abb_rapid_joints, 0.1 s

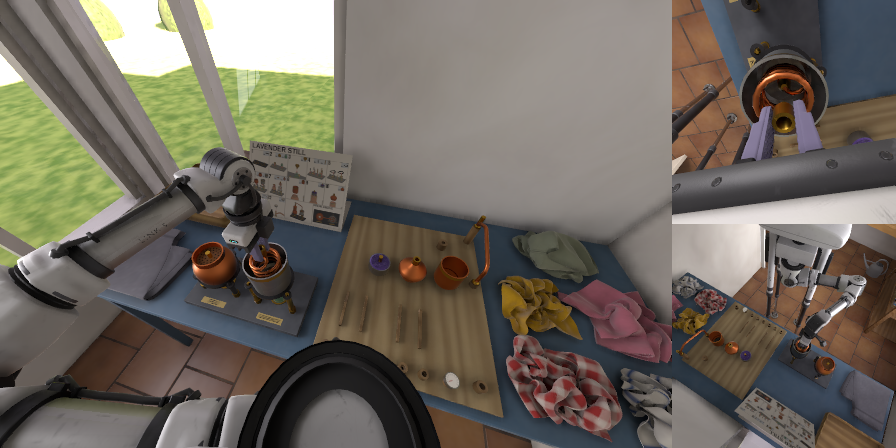R joints -95 100 79 127 -104 -93 70, 562 188 262, 0 0 -100, 97 -22 0, 22. Torso joints 671. Base. Camera 249 2 702, 68 2 -74, 3 -100 0
MoveAbsJ [-95.2,99.8,79.0,127.0,-104.4,-92.7,69.8], vmax, fine, tool0;
g_MoveTo 22.4;
Set_torso [671.0];
Set_base [0.0,0.0,0.0];

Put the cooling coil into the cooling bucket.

MoveAbsJ [-95.2,99.1,80.1,127.5,-103.1,-92.2,69.6], vmax, fine, tool0;
g_MoveTo 0.0;
Set_base [-0.2,0.2,0.0];
